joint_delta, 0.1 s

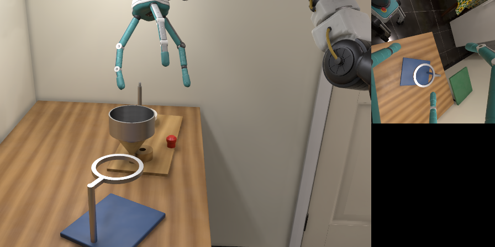R joints 20 135 -37 101 -7 73 137, 425 -408 338, 21 59 -78, 94 10 32, 151, tips 0 -82 200, 71 41 200, -71 41 200. Torso joints 267. Base. Camera 849 322 617, -51 -75 -41, -84 55 5

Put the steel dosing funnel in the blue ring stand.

R488491533468415522460501t500500500i500500500m500500500 T499 B500500500
